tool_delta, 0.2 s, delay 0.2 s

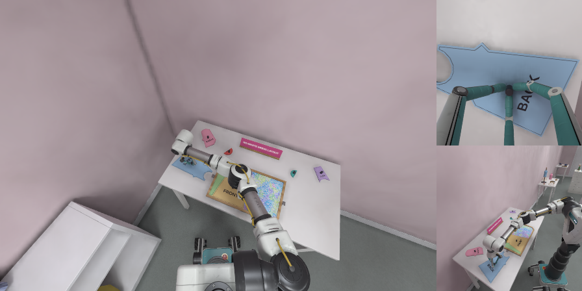R -185 1039 553, 0 100 0, -64 0 77, 15, tips 0 -14 200, 12 7 200, -13 7 200. Base. Camera 1062, 0 83 56, 100 0 0

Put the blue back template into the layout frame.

R499497490500500501485t500517493i479488491m520489491 B500500500
